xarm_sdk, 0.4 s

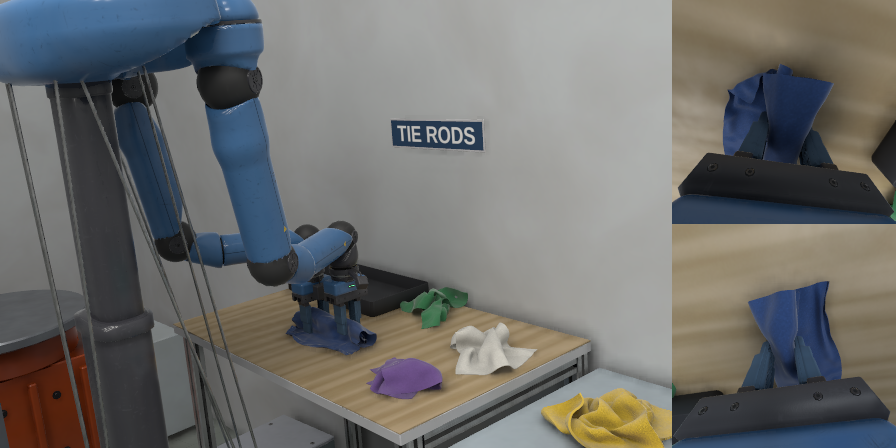R 430 -32 898, 0 1 -100, -100 0 0, 30. L 424 96 876, 0 0 -100, 100 -1 0, 41. Base. Camera -632 -1452 1544, 58 78 -22, 79 -61 -9
right.set_servo_cartesian([430.3, -32.1, 898.4, 179.9, 0.3, -90.3])
right.set_gripper_position(273)
left.set_servo_cartesian([424.1, 95.9, 875.6, 180.0, 0.0, 89.5])
left.set_gripper_position(371)
base.move(0.0, 0.0, 0.0)

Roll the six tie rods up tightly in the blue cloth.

right.set_servo_cartesian([432.1, -32.4, 898.6, 179.9, 0.3, -90.3])
right.set_gripper_position(316)
left.set_servo_cartesian([424.0, 95.9, 875.6, 179.9, -0.1, 89.5])
